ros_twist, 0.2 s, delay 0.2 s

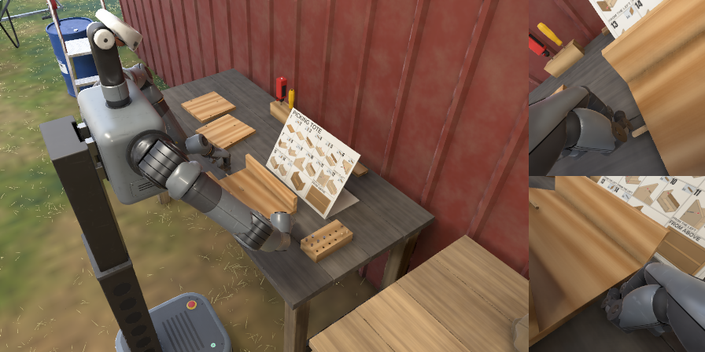R 496 -94 773, -13 22 -97, 87 49 0, 0, tips 38 63 103, 25 43 65, 6 40 64, -13 37 60. L 469 329 802, 0 1 -100, -98 -20 0, 0, tips 39 -65 102, 25 -42 68, 6 -40 65, -13 -37 59. Base. Camera -116 -1048 2048, 38 65 -66, 86 -51 -1

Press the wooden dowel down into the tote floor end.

right_twist: {linear: {x: 0.000, y: 0.000, z: 0.000}, angular: {x: 0.00, y: 0.00, z: 0.00}}
right_gripper: {position: 0.000}
right_thumb: {thumb_x: 0.000, thumb_y: 0.000, thumb_z: 0.000}
right_index: {index_x: 0.000, index_y: 0.000, index_z: 0.000}
right_middle: {middle_x: 0.000, middle_y: 0.000, middle_z: 0.000}
right_ring: {ring_x: 0.000, ring_y: 0.000, ring_z: 0.000}
left_twist: {linear: {x: -0.005, y: 0.011, z: -0.010}, angular: {x: 0.04, y: 0.02, z: -0.07}}
left_gripper: {position: 0.000}
left_thumb: {thumb_x: 0.000, thumb_y: 0.000, thumb_z: 0.000}
left_index: {index_x: 0.000, index_y: -0.002, index_z: -0.005}
left_middle: {middle_x: 0.000, middle_y: 0.000, middle_z: 0.000}
left_ring: {ring_x: 0.000, ring_y: 0.000, ring_z: 0.000}
cmd_vel: {linear: {x: 0.000, y: 0.000}, angular: {z: 0.00}}
